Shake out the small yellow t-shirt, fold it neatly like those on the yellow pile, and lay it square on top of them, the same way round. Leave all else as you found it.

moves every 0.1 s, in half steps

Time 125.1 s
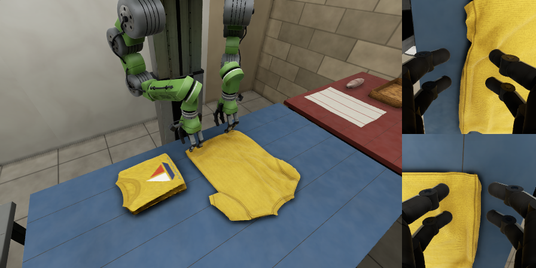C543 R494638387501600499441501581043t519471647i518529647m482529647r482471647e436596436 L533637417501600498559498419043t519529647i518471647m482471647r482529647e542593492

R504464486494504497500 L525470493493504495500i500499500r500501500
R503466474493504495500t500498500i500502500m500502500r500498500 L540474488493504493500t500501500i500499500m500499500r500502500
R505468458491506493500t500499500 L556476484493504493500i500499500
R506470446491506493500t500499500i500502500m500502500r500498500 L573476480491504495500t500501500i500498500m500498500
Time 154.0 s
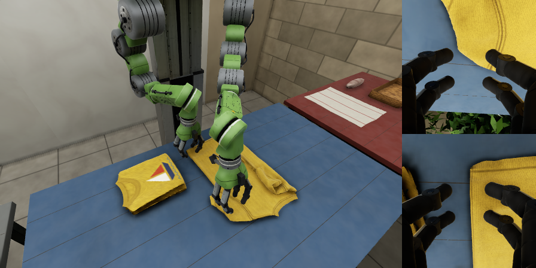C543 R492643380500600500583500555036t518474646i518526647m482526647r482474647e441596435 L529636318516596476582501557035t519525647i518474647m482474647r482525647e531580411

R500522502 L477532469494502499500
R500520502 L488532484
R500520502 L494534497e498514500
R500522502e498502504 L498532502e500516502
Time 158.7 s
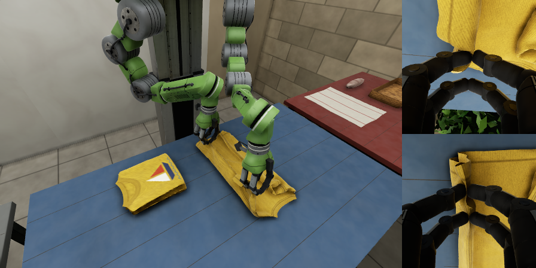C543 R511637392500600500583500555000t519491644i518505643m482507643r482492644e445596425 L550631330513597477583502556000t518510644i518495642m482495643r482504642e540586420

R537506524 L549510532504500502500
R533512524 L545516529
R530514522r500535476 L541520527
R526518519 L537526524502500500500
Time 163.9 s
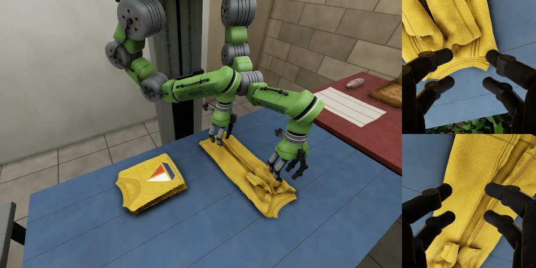C543 R525630385501600497553502585036t519474646i518526647m482526647r482474647e457591419 L578630344507599486599495515035t518526647i518474647m482474647r482526647e552587425

R506488426496464500500t500499500i500502500m500502500r500498500 L540490519508536497500t500501500i500498500r500502500e521500494
R509490424494464499500t500499500i500501500 L540492517506536497500t500501500m500499500e518494498
R511490423494464499500t500498500i500502500 L536494516506538497500t500502500m500499500r500502500
R512494427496464500500i500501500m500501500r500499500 L529496513506538497500m500499500r500501500
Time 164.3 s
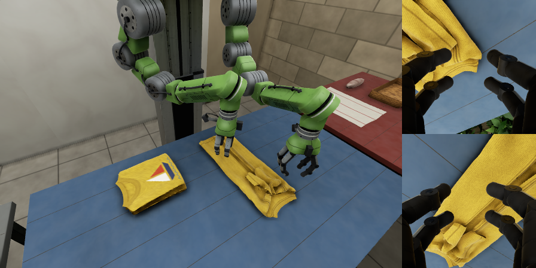C543 R527628368503600495528504596040t519472646i518528647m482527647r482473647e464587414 L587629347505599489599493487039t518528647i518473647m482473647r482528647e557587424

R516498431496464500500i500501500m500501500r500499500 L525498511506536497500m500499500r500501500
R520500434496464500500 L519500508506534497500m500499500
R521500436496466502500i500501500m500501500r500499500 L515502506504532498500i500499500m500499500r500501500
R525500438498466502500 L514502504502532498500
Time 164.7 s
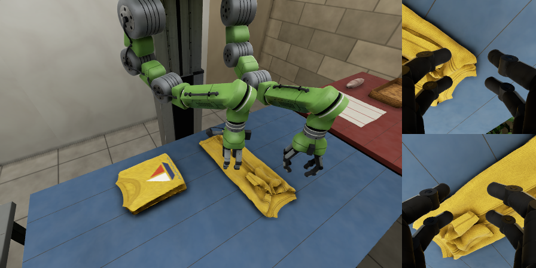C543 R531628354503600495502505600041t519472646i518528647m482528647r482472647e472585406 L591629349505600492592493462040t518528647i518472647m482472647r482528647e559586423

R527500441498466500500 L512502503502532498500
R529502441496468500500 L512500501502532498500
R531502441496470502500t500499500i500501500m500501500r500499500 L512500501502530498500t500501500i500499500m500499500r500501500
R533504443498470502500 L510502499502528498500
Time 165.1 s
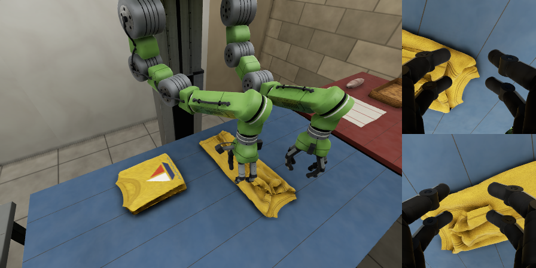C543 R538628340503600494478506597042t519471646i518529647m482529647r482471647e480582397 L594629349504600493581492441041t518529647i518471647m482471647r482529647e561586422

R534504446498472500500 L510502499502528498500
R536504448498474500500 L508504499502528498500
R536504448498474500500t500499500 L506504497502526498500t500501500m500499500
R534506452498474500500 L504502496502524498500
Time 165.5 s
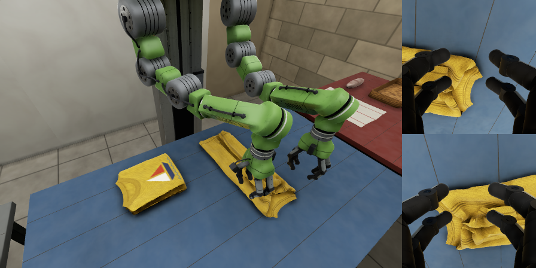C543 R546629328503600495458506591043t519470647i518529647m482529647r482471647e489577387 L596629348504600494567493426043t518530647i518471647m482471647r482529647e562585420

R533508456498476500500 L502504496502522498500
R531506459496480500500 L502502496500520498500
R528506463496482500500 L500502496500518498500
R516504480498488500500 L500502500500510500500
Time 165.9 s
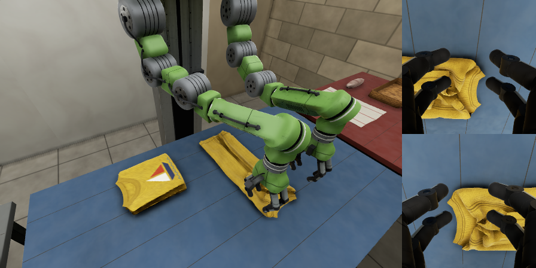C543 R552630319503600494445506583044t519470647i518529647m482529647r482471647e496572379 L596630347504600494556493417043t518530647i518471647m482470647r482529647e563585419

L500502500500504500500
L500500502
hold
R500502502
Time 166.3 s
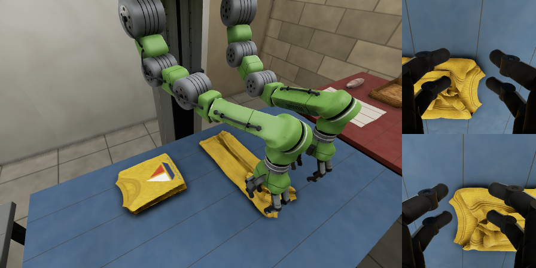C543 R552630319503600494445507583044t519470647i518529647m482529647r482471647e496572378 L596630347504600494555493417043t518530647i518471647m482470647r482529647e563585419

hold
R500506502e500502500 L498506502e500508498
R500518502e500514500 L498518502e500522498
R498534502e500530500 L498534502e500532498
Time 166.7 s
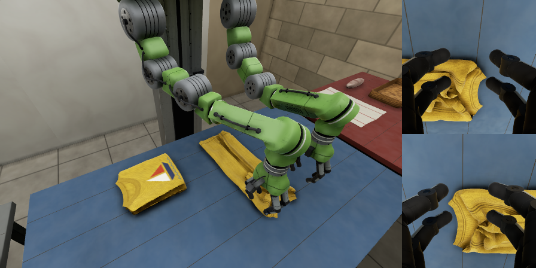C543 R552632319503600494445507583044t519470647i518529647m482529647r482471647e496573378 L596631347504600494555493417043t518530647i518471647m482470647r482529647e563587419

R498544500e500538500 L500546502e500536500
R500542500e500538500 L500542502e500536500
R500538502e500536500 L500538502e500536498
R498528502e500532500 L498528500e500532498
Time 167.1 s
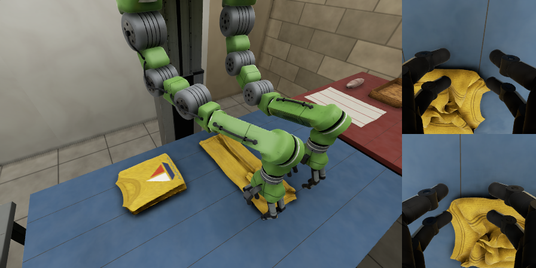C543 R552642319503600494445507583044t519470647i518529647m482529647r482471647e496581378 L596641347504600494555493417043t518530647i518471647m482470647r482529647e563595419

R498516502e500522498 L498516502e502522496
hold
L500500502
hold
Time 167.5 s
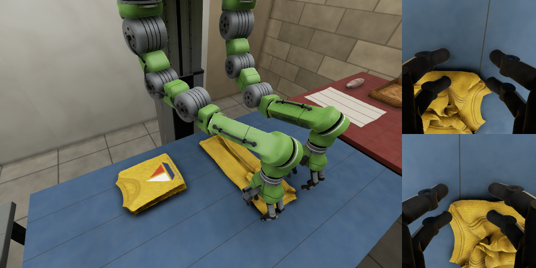C543 R552642319503600494445507583044t519470647i518529647m482529647r482471647e496584378 L596642347504600494555493417043t518530647i518471647m482470647r482529647e563598419

hold
R506502497504500500500 L497502492504500502500
R513502491506500503500 L496502483506500505500
R516502488507500505500 L495504477507500505500
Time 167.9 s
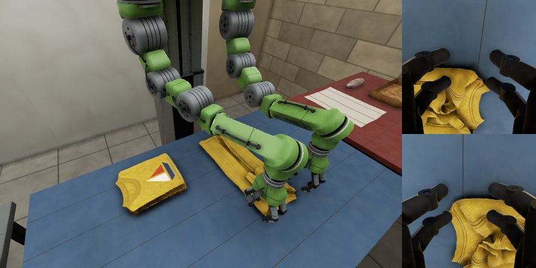C543 R554643318503600496445505583044t519470647i518529647m482529647r482471647e498582376 L596642345502600496555496417043t518530647i518471647m482470647r482529647e564595416

R517504490509500505500 L495506477509500505500
R515504490511500505500 L494504479511500505500
R513506491511502507500 L496506483511500505500
R509508493509502507500 L497510488509500507500
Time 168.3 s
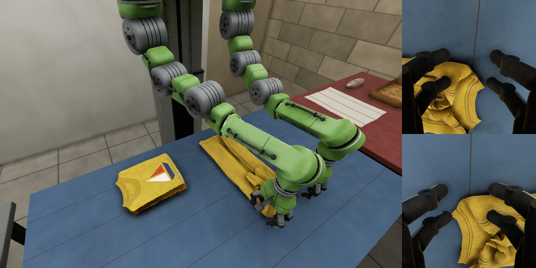C543 R557644316497600505445494583044t519470647i518529647m482529647r482471647e505574368 L595644340497600506555506417043t518530647i518471647m482470647r482529647e566587408

R506510497509500505500 L497512492509500507500
R502516500e512498483 L498518498e510480483
R500522502e502518496 L498524502e502498496
R496532504500500500500e500512500 L498530504e500510500
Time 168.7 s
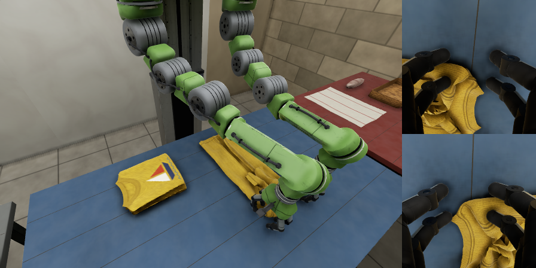C543 R558648315495599509445490583044t519470647i518529647m482529647r482471647e508572365 L595648340495599509555511417043t518530647i518471647m482470647r482529647e568583405

R498528502 L500526502
R498518502 L500518502500500500500
R500506502 Li500499499
Lr500502500
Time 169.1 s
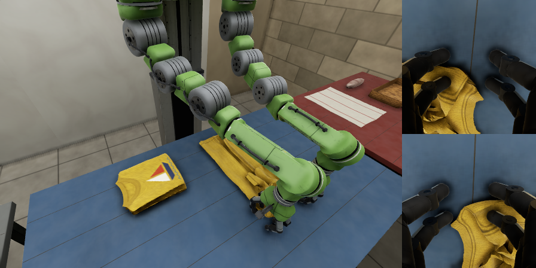C543 R558650315495599509445490583043t519471646i518529647m482530647r482472646e509572364 L595650339495599509555510417043t518529646i518471646m482470647r482528646e568584405

Rr500498501
Rt500502501i500497500m500497500r500502501 Lt500498500i500503500m500503499r500498500
R498506504t500504499i500493498m500493498r500506499e496518504 L497506506t500496499i500507499m500507498r500494499e500498498
R495506507t500512497i500481495m500480495r500518495e498516504 L495506507t500487496i500519495m500519494r500482495e498508504
R493506509t500523492i500468487m500468487r500532487e495514507 L493506509t500477492i500531487m500532487r500468487
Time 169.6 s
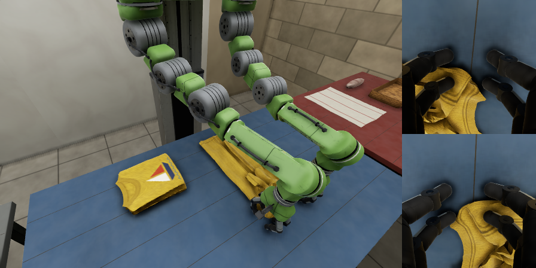C543 R558651316495599509445490583029t519476645i518521645m482522645r482479645e508574365 L594651340495599509555510417030t518524645i518478645m482478645r482521645e567585405

R493504509t500527489i500464482m500463482r500536482e495512507 L495504507t500472488i500537481m500538481r500463481
R495500507t500520492i500475487m500474487r500525487e495510507 L495500506t500479491i500527486m500527486r500473486
R495500507t500490506i500516509m500513507r500488507 L495500507t500511507i500485510m500488507r500512507
R495502507t500491505i500512508m500508505r500493505 L495502507t500510506i500487509m500492506r500508506
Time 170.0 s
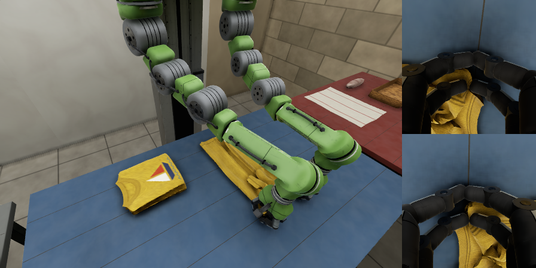C543 R557651317495599509445490583000t519490642i518503639m482508642r482492642e507577366 L594651341495599509555511417000t518510642i518497639m482491641r482509642e567586406

R495502507t500498502i500504504m500500502r500500502 L495502507t500502502i500498503m500502501r500498501
R495502506t500498502i500505503m500504502r500496502 L495502507t500500502i500495503m500498503r500501502
R493502505t500504499i500494498m500495498r500507498 L495504507t500495499i500506498m500505499r500494498
R493502507t500513495i500482491m500482492r500519491 L495502506t500487495i500518492m500517493r500482492
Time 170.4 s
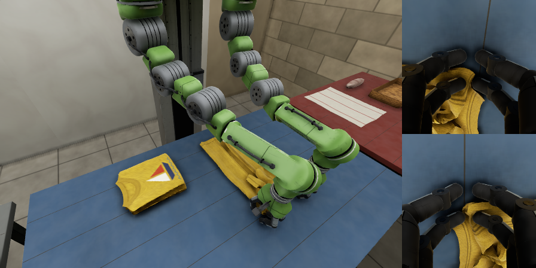C543 R556651318495599509445490583009t519486645i518511645m482511644r482488645e506578367 L593651342495599509555511417008t518513645i518489645m482490645r482512645e566587407

Rt500522489i500469482m500471483r500531482 L495504506t500478488i500532481m500529483r500469482
R498502504i500476486m500474485r500527484 L498502504t500484492i500524487m500525486r500474486
Rt500495503i500509505m500508504r500494503 Lt500487494i500518490m500521489r500478488
Rt500499501i500502502m500498501r500503500 Lt500505503i500494504m500497503r500503502
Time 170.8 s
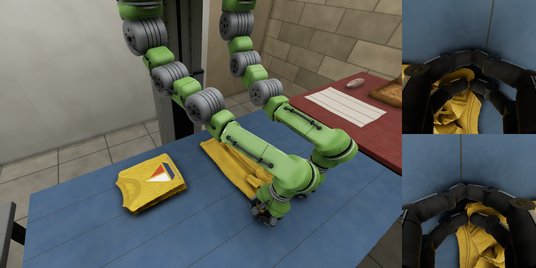C543 R556651318495599509445490583000t519491644i518503642m482508643r482492644e506579368 L593651342494599509555511417000t518508644i518498642m482493643r482508644e566588408

Rt500507497i500491496m500488495r500513494 Lt500498500i500503499m500506498r500493498
Rt500501502i500501503m500501503r500500502 Lt500503502i500495503m500494502r500505502
Ri500502503m500505502r500496502 Lt500498501i500499503m500494502
Rt500501502i500500503
